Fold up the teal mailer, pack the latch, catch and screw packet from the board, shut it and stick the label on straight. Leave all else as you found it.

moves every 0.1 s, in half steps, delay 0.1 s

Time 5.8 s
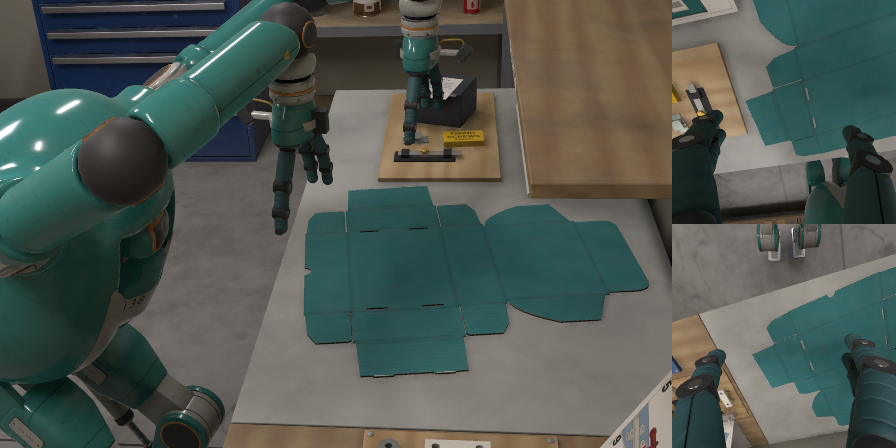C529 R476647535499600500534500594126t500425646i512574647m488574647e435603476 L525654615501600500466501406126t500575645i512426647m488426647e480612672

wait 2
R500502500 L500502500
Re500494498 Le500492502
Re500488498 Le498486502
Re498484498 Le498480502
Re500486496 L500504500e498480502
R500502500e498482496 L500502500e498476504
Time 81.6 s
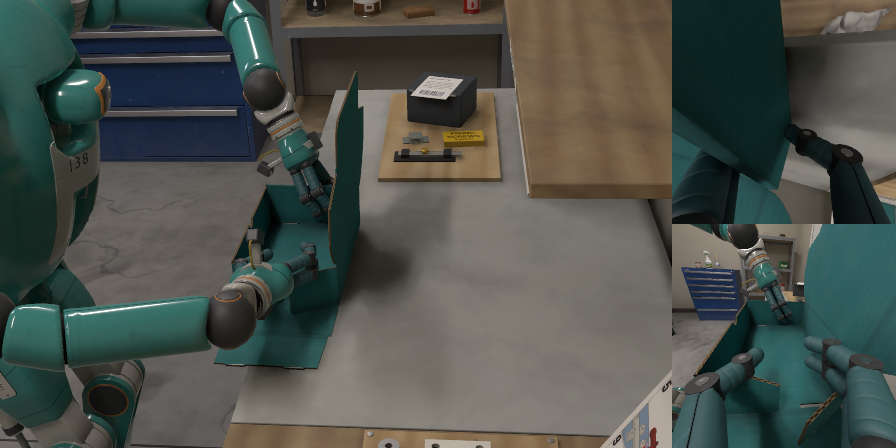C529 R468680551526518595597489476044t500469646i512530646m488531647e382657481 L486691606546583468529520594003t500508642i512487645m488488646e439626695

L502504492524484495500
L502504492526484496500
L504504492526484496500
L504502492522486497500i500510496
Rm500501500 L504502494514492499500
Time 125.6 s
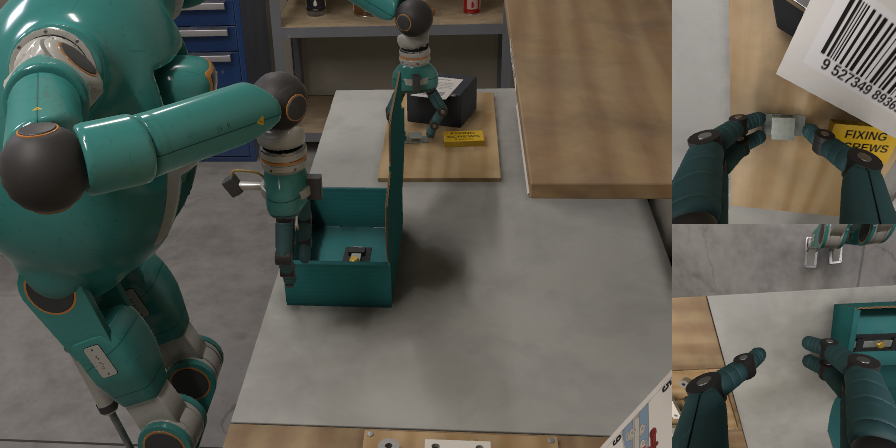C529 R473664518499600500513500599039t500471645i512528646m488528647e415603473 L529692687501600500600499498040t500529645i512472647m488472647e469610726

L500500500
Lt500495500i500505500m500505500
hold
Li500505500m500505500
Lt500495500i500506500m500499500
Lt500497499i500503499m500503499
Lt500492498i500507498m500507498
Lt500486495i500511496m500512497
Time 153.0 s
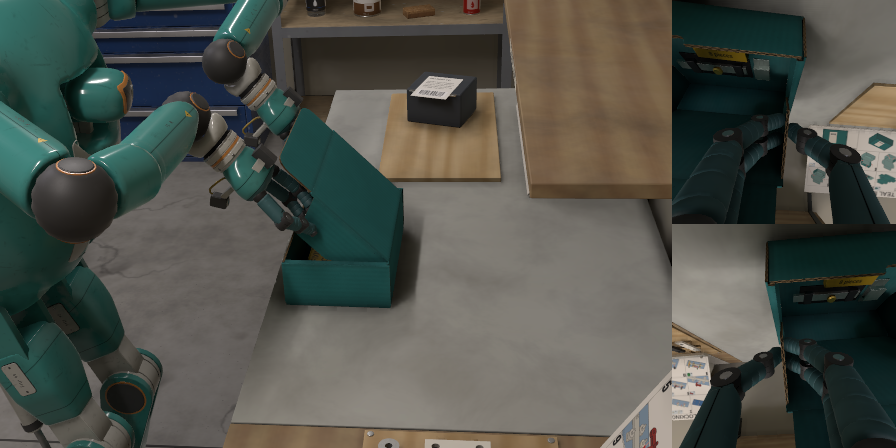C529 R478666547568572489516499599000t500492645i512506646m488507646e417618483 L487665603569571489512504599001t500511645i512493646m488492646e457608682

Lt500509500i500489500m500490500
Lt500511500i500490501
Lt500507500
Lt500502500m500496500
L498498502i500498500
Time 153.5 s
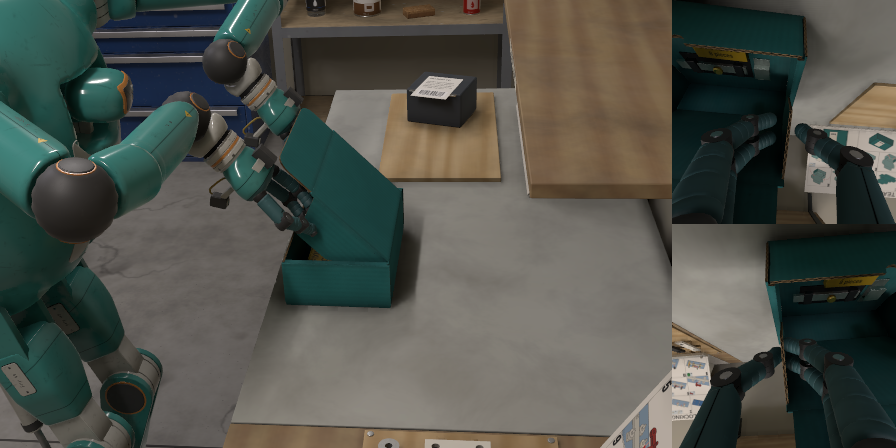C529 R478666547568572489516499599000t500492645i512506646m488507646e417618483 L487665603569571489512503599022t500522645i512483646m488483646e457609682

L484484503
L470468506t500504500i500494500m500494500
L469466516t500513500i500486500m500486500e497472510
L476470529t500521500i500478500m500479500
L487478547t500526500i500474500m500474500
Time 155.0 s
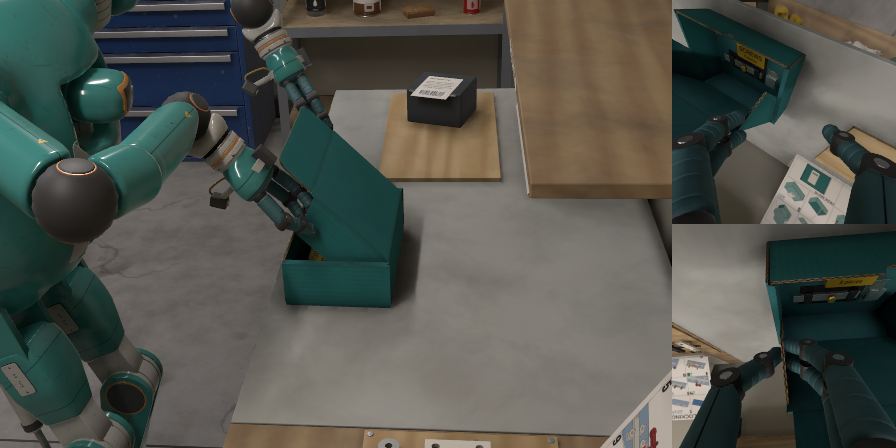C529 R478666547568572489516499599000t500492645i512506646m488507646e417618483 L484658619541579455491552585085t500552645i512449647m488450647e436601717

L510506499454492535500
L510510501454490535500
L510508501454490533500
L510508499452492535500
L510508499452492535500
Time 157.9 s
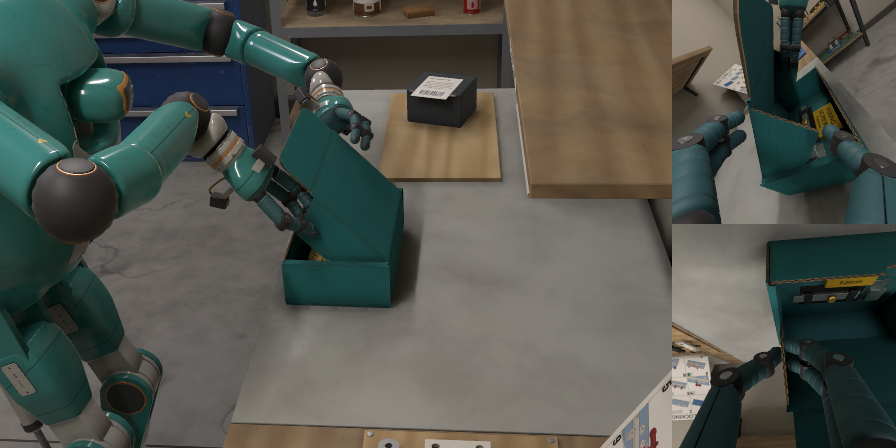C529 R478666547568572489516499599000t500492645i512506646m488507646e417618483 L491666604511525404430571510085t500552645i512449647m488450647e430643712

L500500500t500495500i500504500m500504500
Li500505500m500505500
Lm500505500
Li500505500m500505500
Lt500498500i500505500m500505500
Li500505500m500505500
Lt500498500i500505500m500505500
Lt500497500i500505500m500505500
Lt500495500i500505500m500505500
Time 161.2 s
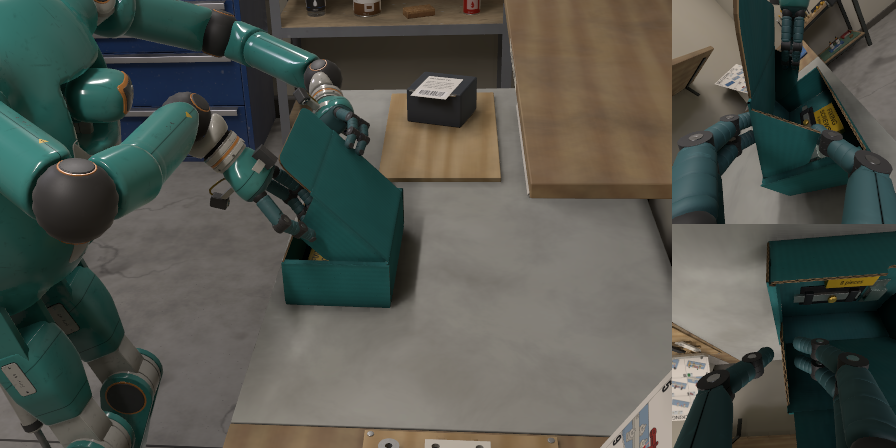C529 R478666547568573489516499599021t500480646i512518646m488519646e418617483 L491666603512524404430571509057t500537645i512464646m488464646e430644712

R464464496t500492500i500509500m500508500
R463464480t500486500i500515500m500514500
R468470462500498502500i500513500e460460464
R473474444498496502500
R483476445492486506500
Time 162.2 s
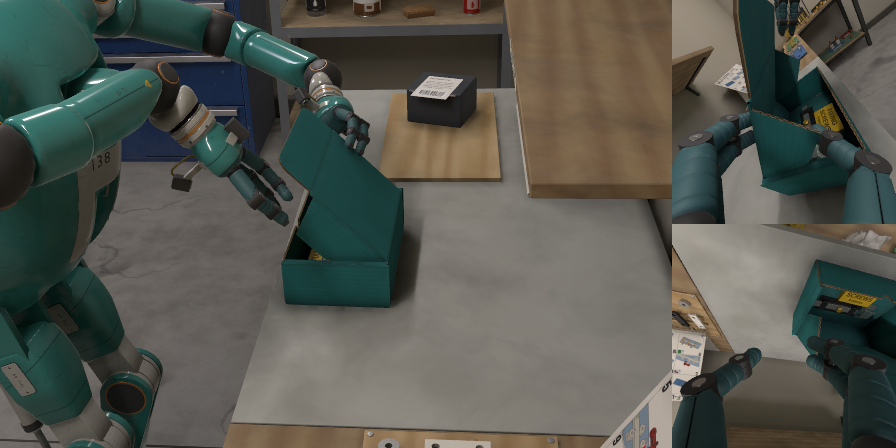C529 R469649535561580498482516597049t500466645i512533646m488533646e400597471 L491666603512524404430571509057t500537645i512463646m488464646e430644712

R518464499473450518500
R520464501473448518500
R518464501473448518500
R518462501471448516500
R518464501473448516500
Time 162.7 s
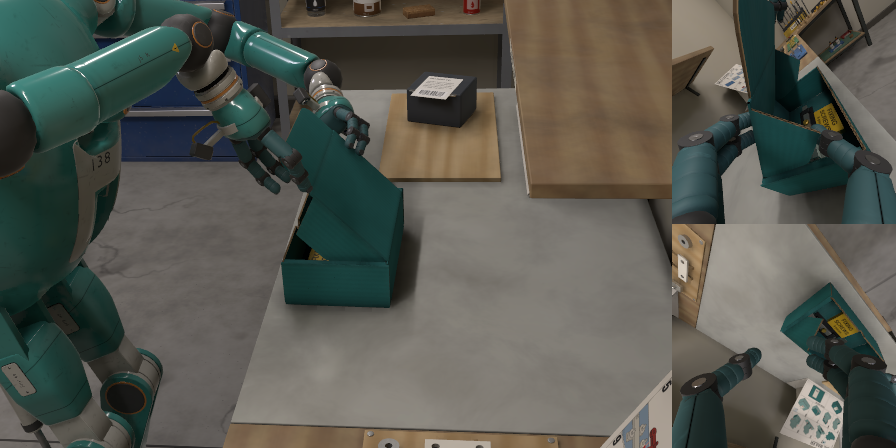C529 R474639535545589503437529572049t500466645i512533646m488533646e405590474 L491666603512524404430571509057t500537645i512463646m488464646e430644712

R518464501473448518500
R518466505473450516500
R519468513475454515500
R518474531477460513500
R517480553481470511500e553480555
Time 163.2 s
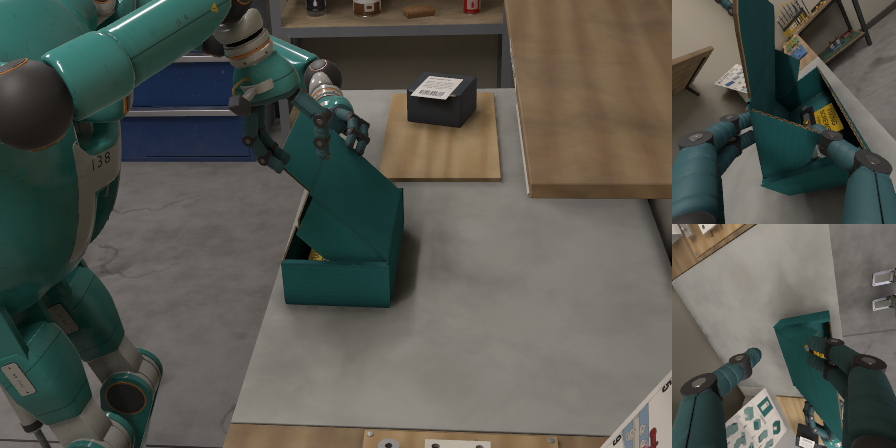C529 R478630537530595499409529529049t500466645i512533646m488533646e416586483 L491666603512524404430571509057t500537645i512463646m488464646e430644712

R518486577488480507500
R518492601494490504500
R517500613498496500500
R515506615
R513520589
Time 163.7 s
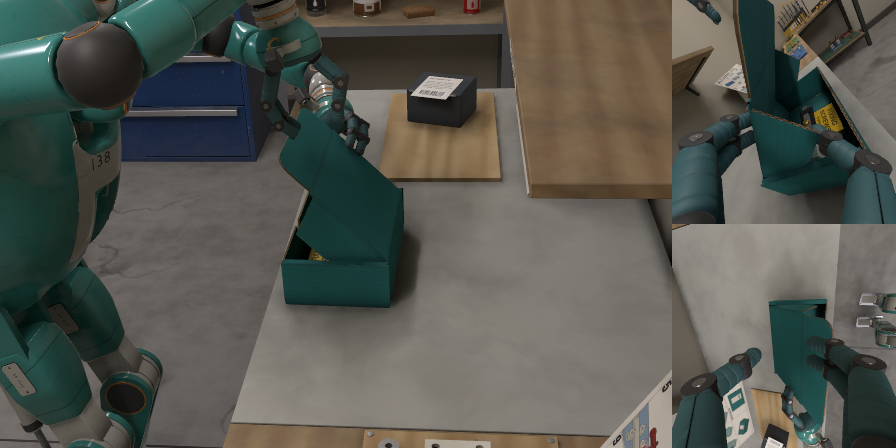C529 R483628562525597496404526514049t500466645i512533646m488533646e432584504 L491666603512524404430571509057t500537645i512463646m488464646e430644712

R507542549e522512535
R503544518
hold
hold
R500500500
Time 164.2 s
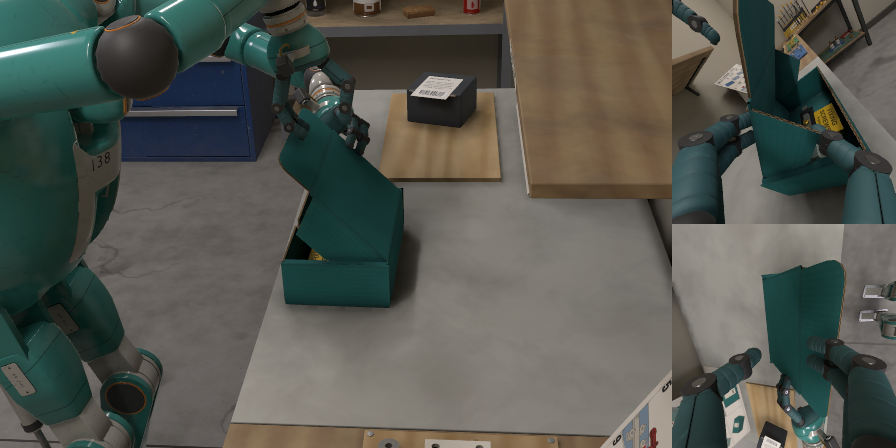C529 R485635571526597495405526514049t500466645i512533646m488533646e435586509 L491666603512524404430571509057t500537645i512463647m488463646e430644712

hold
hold
R484514501
R470530504
R468540504
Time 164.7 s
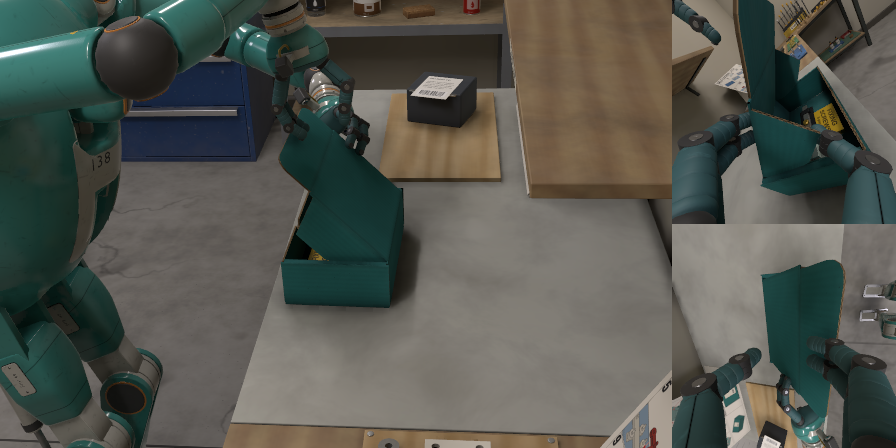C529 R482637572526596496405526514049t500466645i512533646m488533646e435588508 L491666603512524404430571509057t500537645i512463647m488463646e430644712

R476544505
R484550503
R492556502i500502501m500502501
R504556498i500503501m500503501
R516554497t500504500i500497501m500497501
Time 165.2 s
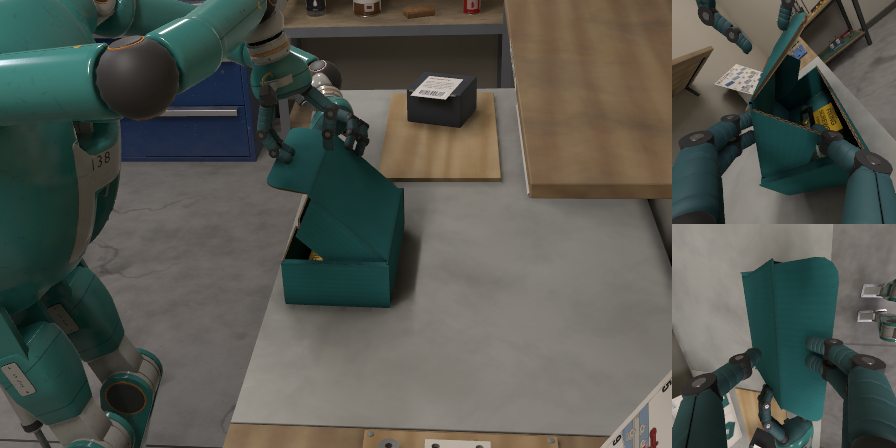C529 R478648573526597496405526514048t500466645i512531646m488531646e435594507 L491666604512524404431571509057t500538645i512464647m488464646e430644712

R526548494t500505500
R532540494t500505500m500495500
R524526495t500505500i500495500m500495500
R512514497t500501500i500499500m500499500
R506508498t500505499i500496499m500496499
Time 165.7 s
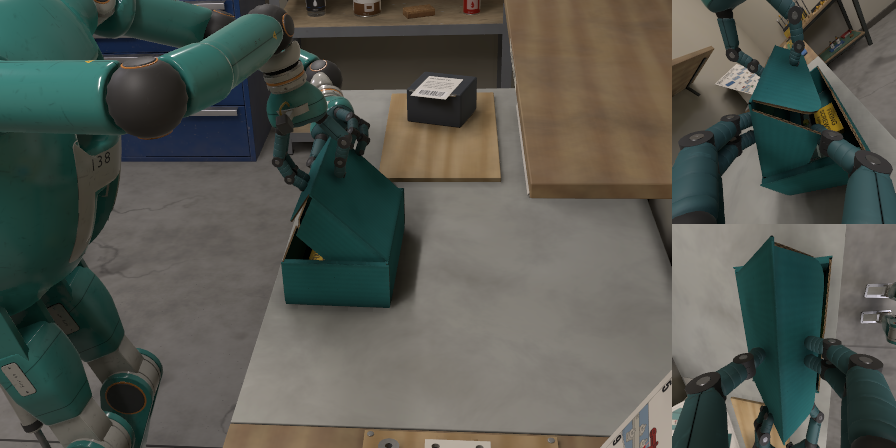C529 R483657572525597496404526514040t500472645i512529647m488529647e437598508 L491666603512524404430571509056t500538645i512464647m488464646e430644712

R504508498
R502508498
hold
R502506498500502500500
hold
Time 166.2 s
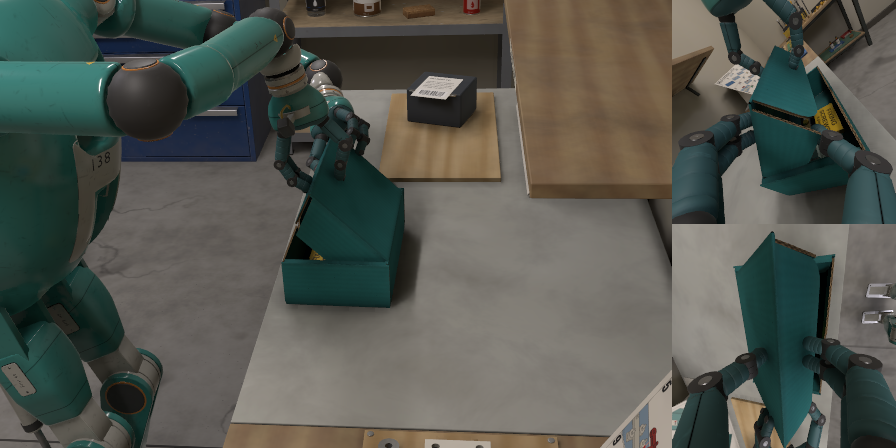C529 R483658572526597496405526514037t500474645i512528646m488528646e437599508 L491666604512524404430571509056t500538645i512464647m488464646e430644712

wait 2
Lt500492499i500507499m500507499
Lt500501500i500501500m500501500
Lt500502500i500499500m500499500
Lt500502500i500497500m500497500
Lt500503500i500496500m500496500
Lt500507500i500491500m500492500
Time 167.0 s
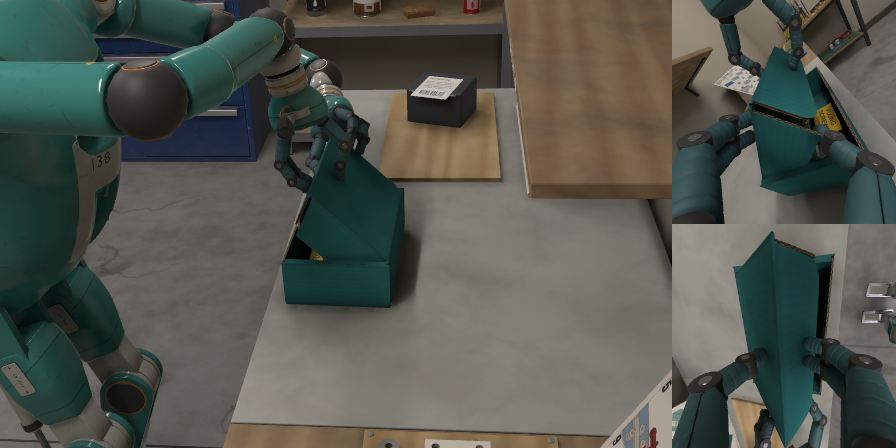C529 R483658572526597496405526515037t500474645i512528646m488528646e437599508 L490666603511524404430571510063t500541645i512461647m488461646e430643712

Lt500509500i500490500m500491500
Lt500507500i500493500
Lt500503500
hold
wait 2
L499496520
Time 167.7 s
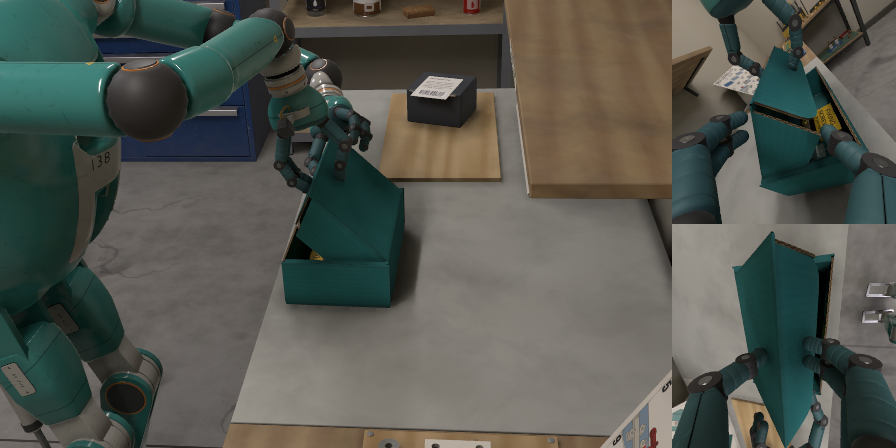C529 R483658572526597496405526515037t500474645i512528646m488528646e437599508 L491666604511525404430571510079t500549645i512453647m488452646e430643712

L496490542
L495488550e478484529
R500506498 L495488550e478482529
R492516500498500492500 L494486562e470482532
R484530501497500486500 L492484568e464488532
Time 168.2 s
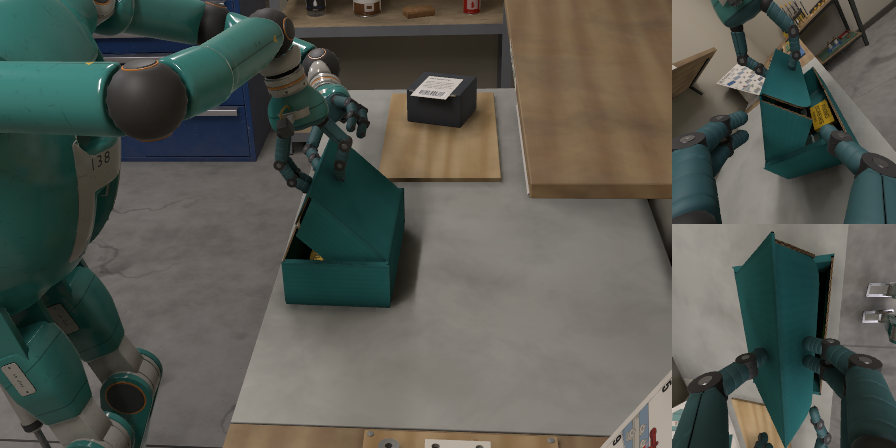C529 R483659572526596496405527515037t500474645i512528646m488528646e436599507 L489663615511525404430571510079t500549645i512453647m488452646e424639720

R482534501495500480500 L495488546
R482538501495500478500 L499498516
R484540499497500478500
R486538499497500478500
R492524500
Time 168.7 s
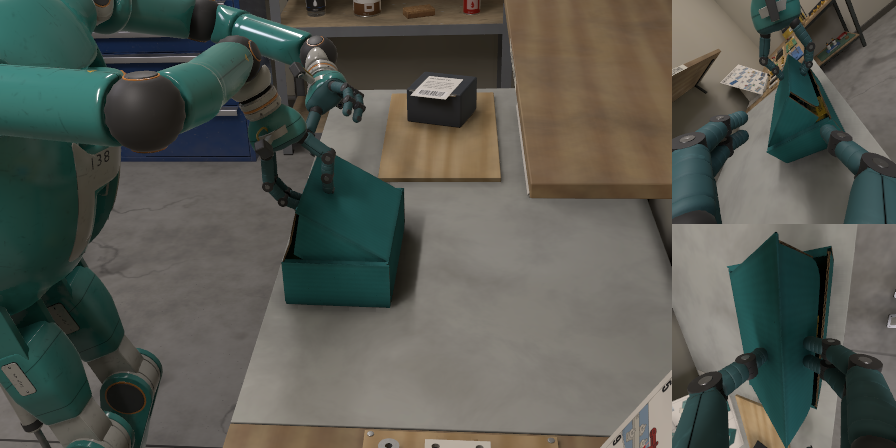C529 R478667572545589492412545513038t500473645i512529646m488529646e436604506 L489661623511525404430571510079t500549645i512453647m488452646e421639722

R498512498498500496500
R502506498
L500500500
R502508498500502500500
R502518498498502492500
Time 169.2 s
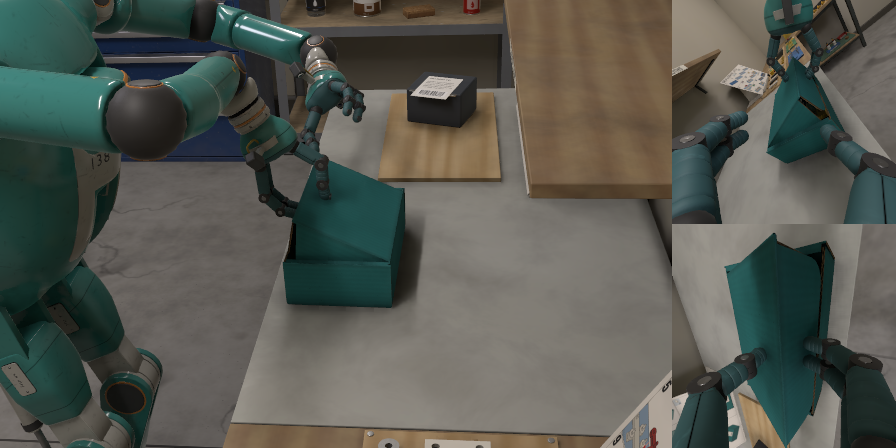C529 R477669572549587491414549513039t500472645i512529646m488529646e436604506 L489661623511525404430571510079t500549645i512453647m488452646e421639722

R500530498497500488500
R502530498498500492500
R504526496
hold
R506522496498500502500
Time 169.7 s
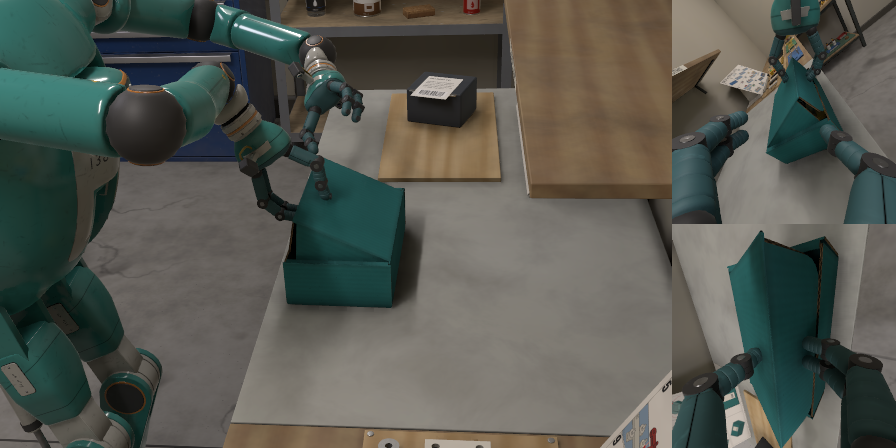C529 R477670573555583491418556513043t500468645i512528645m488528645e436606506 L488661623511525404430571510079t500549645i512453647m488452646e421639722

hold
R506522496
R506520496500500504500t500506499i500499500
R504512496500500506500t500502500m500499500
R504504496t500499500i500501500m500501500
R504496498500500506500
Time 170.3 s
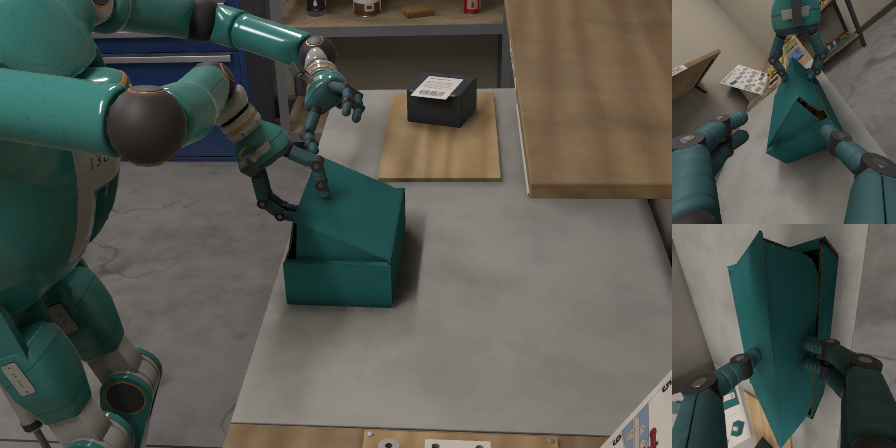C529 R477670572554583491417555512043t500467645i512528645m488527646e436606506 L488661623511525404430571510079t500549645i512453647m488452646e421639722

R502490498e500484502
R504492498498502496500
R504500498497502488500t500501500i500499500m500499500
R504508498497500484500t500502500m500498500
R504510498499500484500i500499500
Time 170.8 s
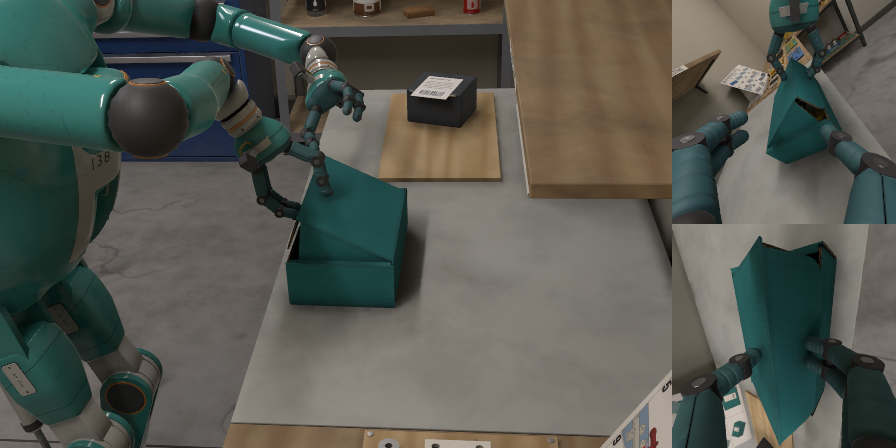C529 R477668572557581489420558512046t500466645i512529646m488529645e436605507 L489661623511525404430571510079t500549645i512453647m488452646e421638722

R502506498499500490500i500499500
Ri500499500
hold
Rm500498500
R502504500500500498500t500498500i500502500m500501500
R502508500498500494500i500503500m500502500
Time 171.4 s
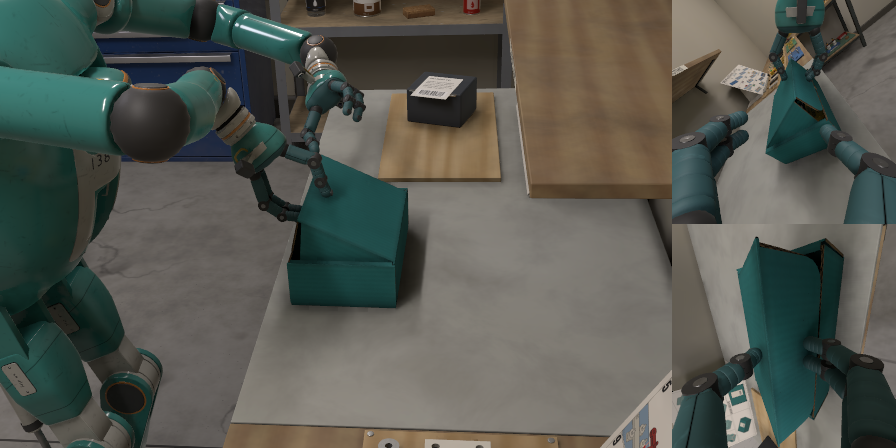C529 R477669572562577489423563512044t500467645i512529646m488529645e436606507 L489661623511525404430571510079t500549645i512453647m488452646e421638722

R498512500499500488500t500497500
R498510500m500502500
R500506500498500494500t500501500i500501501m500502501
R504502498497500486500t500507499i500497500m500497501
R508502498495500476500i500496500
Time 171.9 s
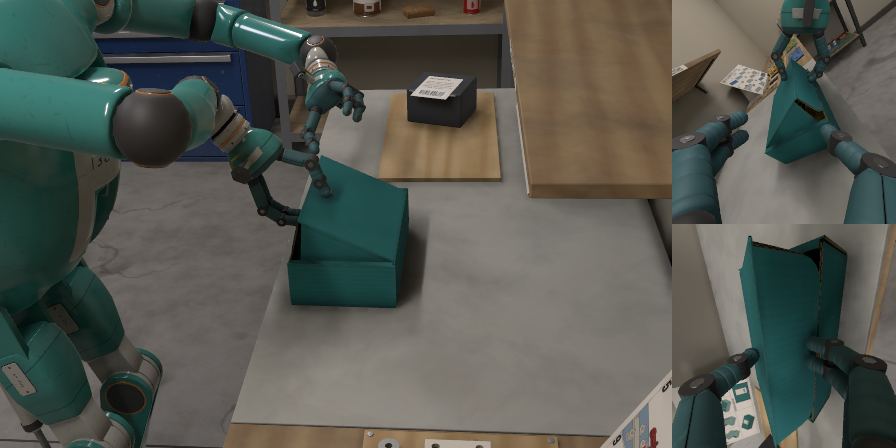C529 R477670572568572488429569510050t500465645i512532646m488532646e437608508 L489661623511525404430571510079t500549645i512453647m488452646e421638722

R506502498497500482500
R502500500
hold
hold
hold
R500506500500500496500
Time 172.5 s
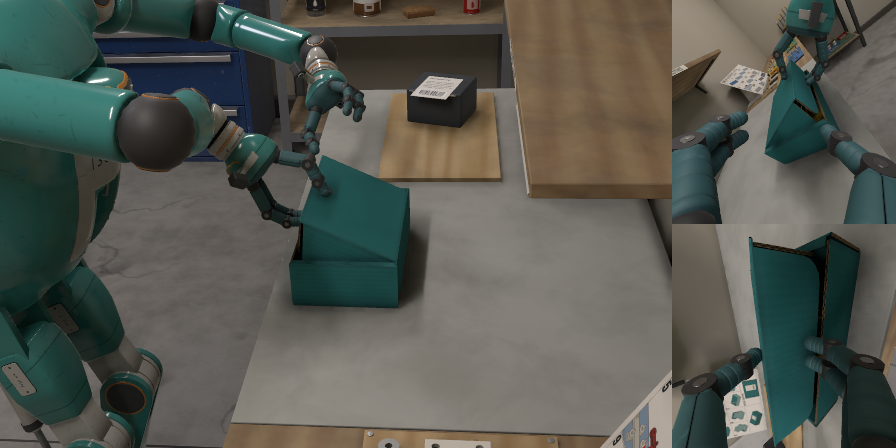C529 R478670572575565486436576509045t500468645i512530646m488531647e437610509 L489661623511525404430571510079t500549645i512453647m488452646e421638722

R498510502500500492500
R496514502498500492500
R498512500498500492500t500505499i500497500m500496499
hold
R500504500i500497500m500496499
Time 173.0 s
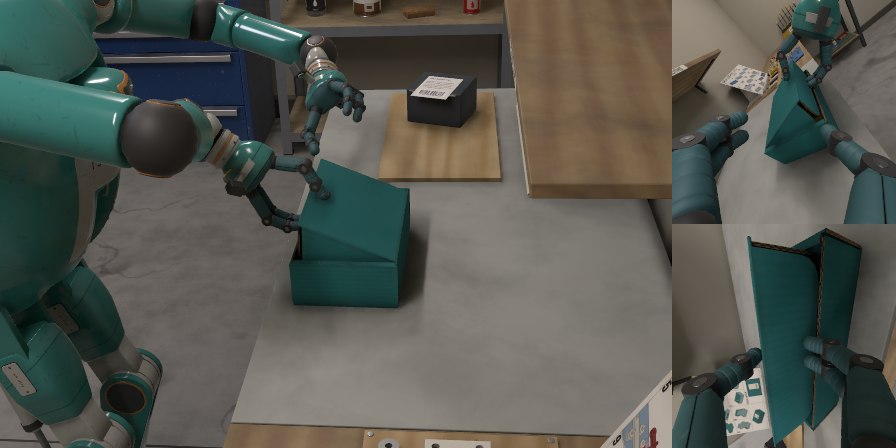C529 R478672572579560486440580508044t500468645i512529646m488529646e438613510 L489661623511525404430571510079t500549645i512453647m488452646e421639722

Ri500496500
Rm500497500
Rt500504500i500497500m500498500
R500500500501500514500t500501500i500499500m500499500
R498498500502498528500t500499500i500501500m500501500
R498498500504498534500t500500499
R500500498506500536500t500501500
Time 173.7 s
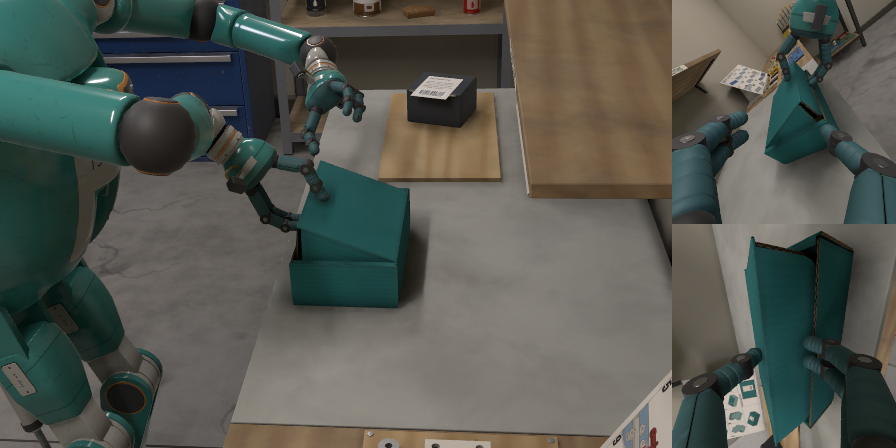C529 R477672572570570487431571509045t500467645i512529646m488529646e437609508 L489661623511525404430571510079t500549645i512453647m488452646e421639722

R498500500506500536500
R498502500506500536500t500499500i500503500m500503500
R496504500506500536500t500498500
R496506500506500536500
R496506500504500536500t500499500
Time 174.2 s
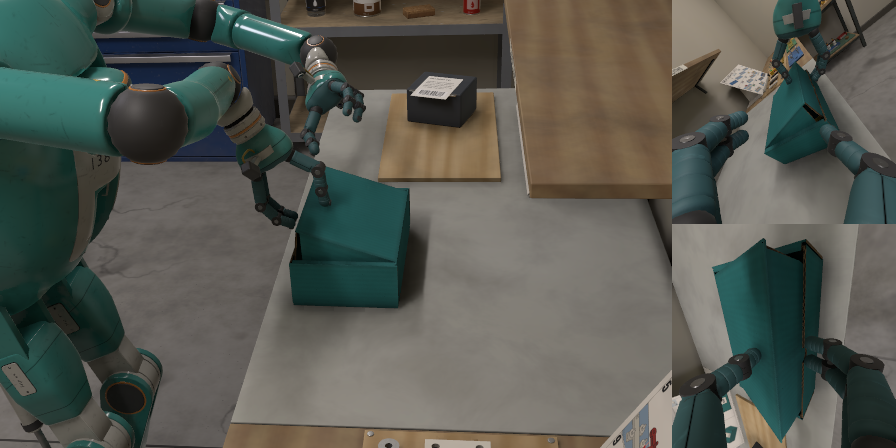C529 R475672572544589492412545513050t500465645i512532646m488531646e436605506 L489661623511525404430571510079t500549645i512453647m488452646e421639722

R498506500504500536500
R502506500506500536500
R504506498506500536500
R506510498504500536500
R508512498504500534500
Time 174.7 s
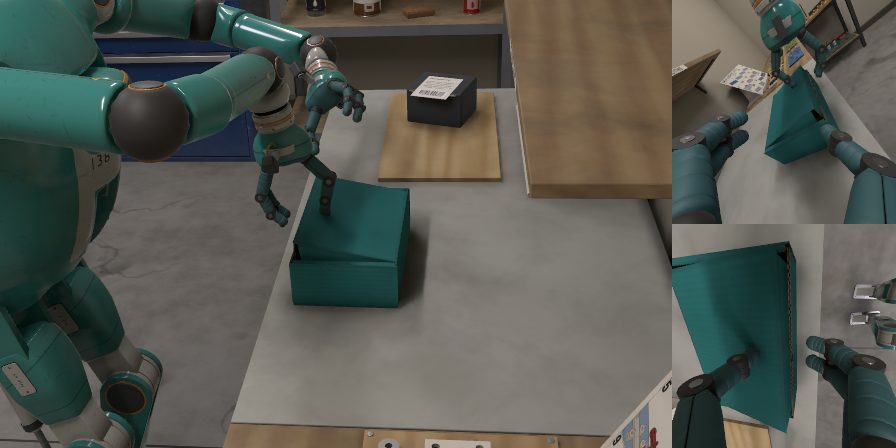C529 R475673573513599498402513514050t500465645i512532646m488532646e437606508 L489661623511525404430571510079t500549645i512453647m488452646e421639722

R506518498503500522500t500500501
R500522498501500510500
R498524498
R498520500
hold
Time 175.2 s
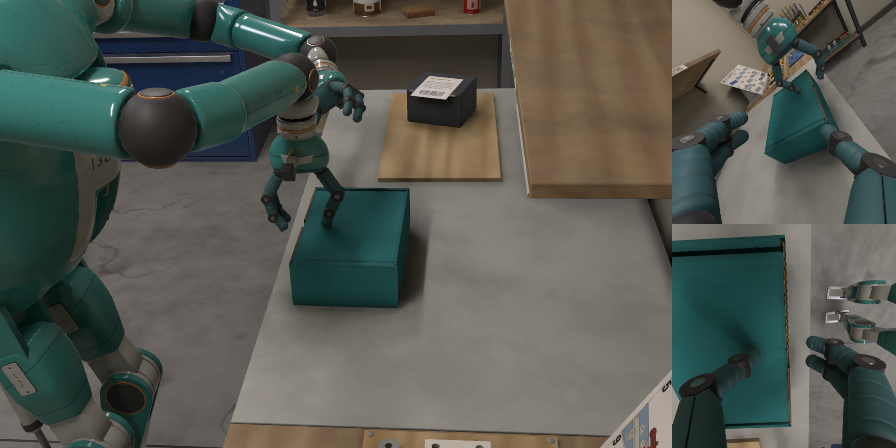C529 R475677573499600500401499514050t500465645i512532646m488532646e438609510 L489661623511525404430571510079t500549645i512453647m488452646e421638722

hold
R500498498t500497500i500502500m500502500 L509504521514492505500t500494500i500504500m500505500
R500484498t500503500i500496500m500497500 L516506539529482510500t500487500i500512500m500512500
R502474498500502502500t500512500i500488500m500489500e500478500 L517502547537478512500m500512500
R504470496500508500500t500512500e500476498 L515504545535478510500t500488500i500512500m500512500
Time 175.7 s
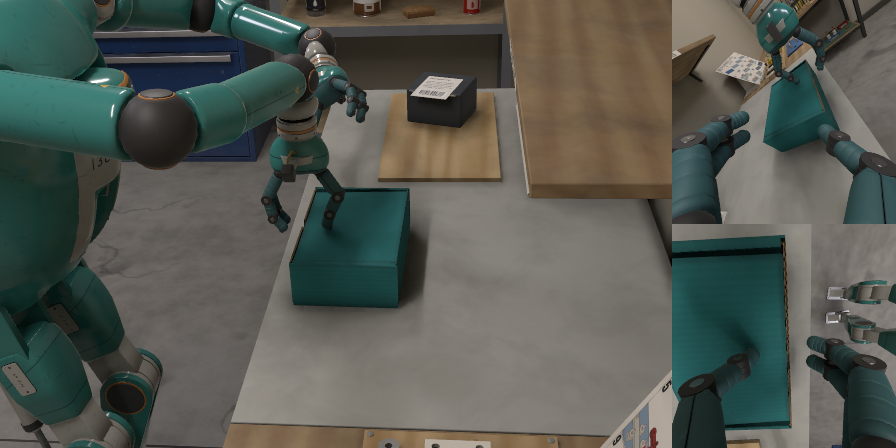C529 R475675572499600500401499515049t500465645i512531646m488532646e438607510 L491662628518538409426566513065t500541645i512459647m488459646e421626727

R517476483500524500500t500512500i500488500m500489500 L517506549536476508500t500489500i500512500m500512500
R528482472500542500500t500511500m500490500 L519510549536474508500t500489500i500512500m500512500
R538482464500550500500t500505499i500496499m500497500 L523506551536472506500i500508500m500508500
R536484464498552500500t500502500i500497500m500499500 L521510551534470504500t500495499i500504499m500503499
R536486464498554500500t500503499i500498499m500499499 L523510553532470502500t500497500i500503500m500503500
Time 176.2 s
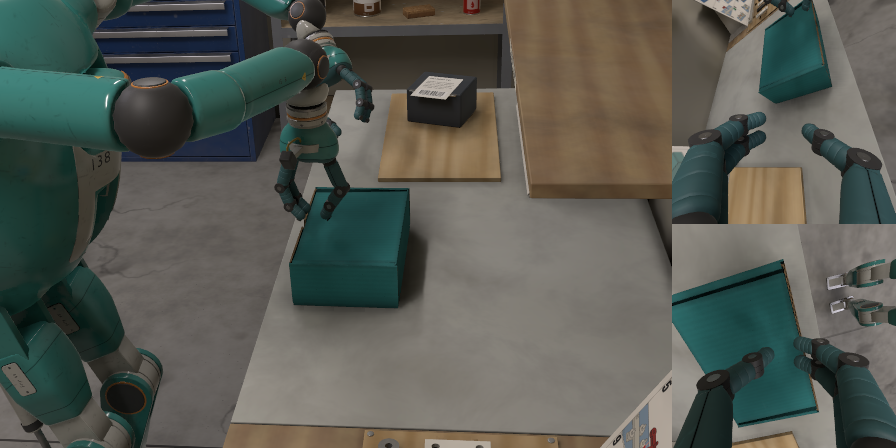C529 R481670566499600500411499545019t500482645i512518646m488518646e437604508 L497664642533566432419556515035t500527645i512474647m488474646e421607729

R536484466500552500500t500511497i500492498m500492498 L525510556530470500500t500496499i500504499
R538484464500552500500t500501500i500499500m500500501 L527510558530468498500t500491498i500508499m500507499
R538484464500552500500t500506498i500494499m500495499e498486500 L527510558530466494500t500500501i500501500m500501500
R536484464500552498500t500497502i500501501m500500501 L527512556529464490500t500495499i500504499m500505499
R536484464498552498500t500503499i500498499m500497499 L529514556525466487500t500503502i500498501m500499501
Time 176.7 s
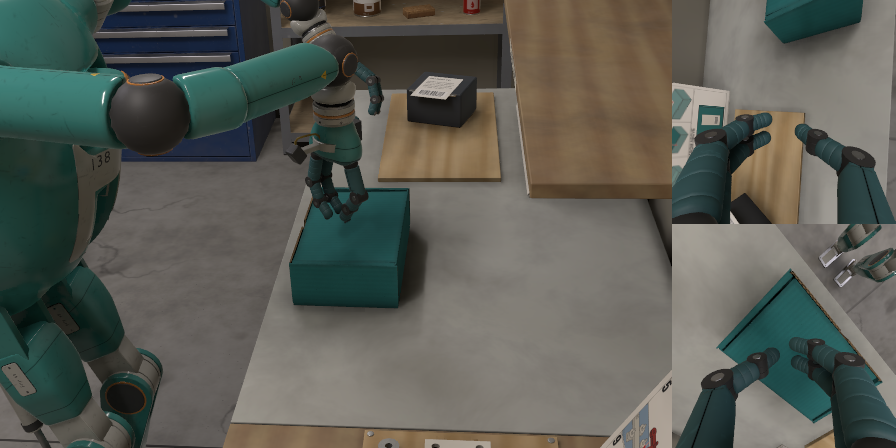C529 R491665557499600501442499582009t500487644i512513645m488515646e436602507 L504667657551579465417556506025t500521645i512479646m488478646e422602728

R536486464498552500500t500497502i500502501m500501501 L531514558523466485500t500502501
R534486468500548500500 L533512558523466481500t500503501
R521492479500530500500m500501501 L531512556521466477500
Ri500501501 L531514554520468473500
L531514554518470471500e510530493
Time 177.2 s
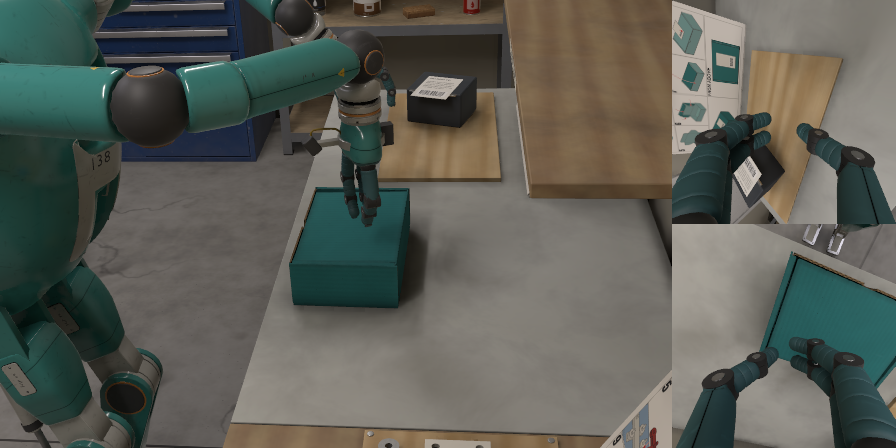C529 R498662549499600500477499597012t500485645i512514646m488515646e437601509 L512670673569572499428569493028t500523646i512478647m488478647e424608727

L531514552516470471500
R500500500 L531512552514472469500
L529514548512474467500
L527512546512476467500
L526512540510478469500
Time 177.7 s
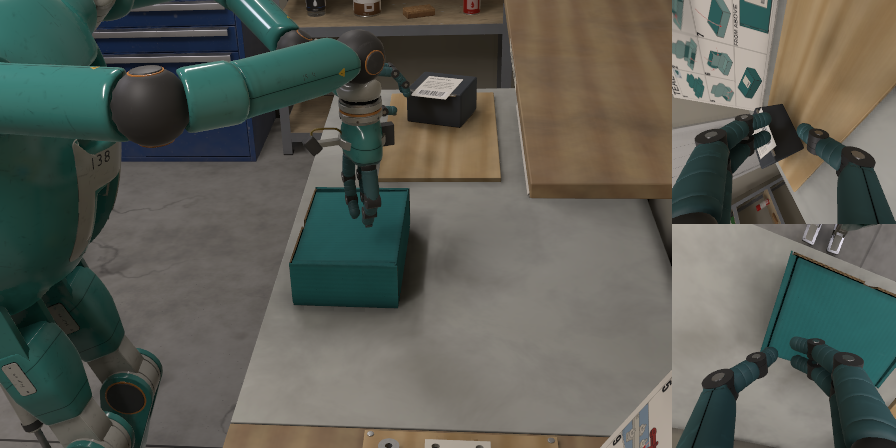C529 R498662549499600500477500597013t500485645i512514647m488515647e437601509 L521674687583549526453587487028t500523646i512478647m488478647e426619725

L522510533508482472500
L518508527507486476500
L511504517505492484500
hold
L500500500
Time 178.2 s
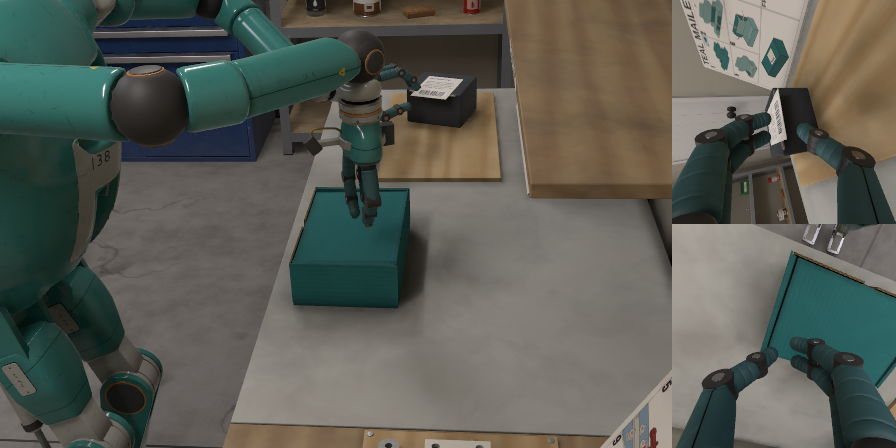C529 R498662549499600500476500597013t500485645i512514647m488515647e437601509 L525675695587530540473595487028t500523646i512478647m488478647e427627722

hold
L502502500
L514504507
L525504512
L531504514e512496493
L531506514
